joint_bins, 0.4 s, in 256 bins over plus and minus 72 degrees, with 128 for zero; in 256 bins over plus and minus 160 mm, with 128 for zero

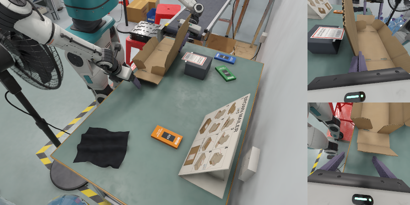R joints 85 70 -136 111 103 -25 -65, 317 -253 747, 5 48 -87, 100 -10 0, 112. L joints 51 26 -71 44 123 -73 -95, 492 91 762, -19 -80 -58, -98 9 19, 2. Torso joints 393. Base. Camera 664 -867 1390, -21 62 -75, 95 33 0

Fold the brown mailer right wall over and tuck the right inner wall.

120 122 135 128 115 130 144 223 128 128 128 128 128 128 128 0 128 128 128 128
